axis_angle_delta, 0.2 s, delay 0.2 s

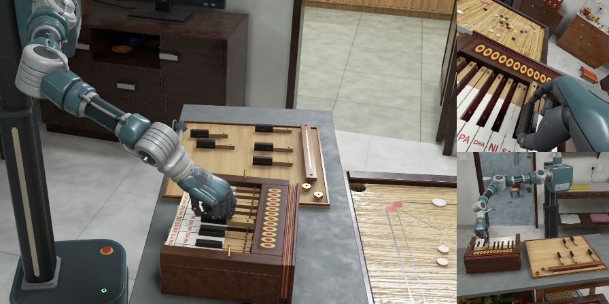R 442 -688 146, 9 17 -98, 94 -34 3, 35, tips 15 11 125, 19 79 125, 6 43 74, -10 40 66, -21 39 60. Base. Camera 310 -1855 960, 12 86 -49, 99 -12 2

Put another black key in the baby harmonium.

position: 0.0 0.0 -0.3; rotation: 0.98 -0.19 0.02 0.6; gripper: 2.0; thumb: 0.2 1.1 -0.1; index: 0.0 -1.3 -0.2; middle: 0.0 0.0 -0.1; ring: 0.0 0.0 0.0; little: 0.0 0.0 0.0
base: 0.0 0.0 0.0
